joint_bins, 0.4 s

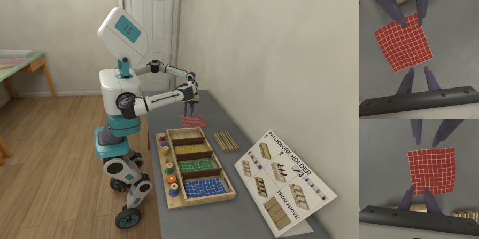R joints 102 6 -109 69 107 -78 -5, 522 -8 76, 1 0 -100, 91 -42 1, 35. L joints 99 17 -107 61 104 -81 -73, 585 128 76, 0 -1 -100, -91 42 -1, 35. Torso joints 321. Base. Camera -70 -1081 803, 37 76 -53, 92 -40 7

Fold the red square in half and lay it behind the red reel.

115 129 132 91 123 122 57 79 120 103 124 90 133 127 151 78 128 128 128 128
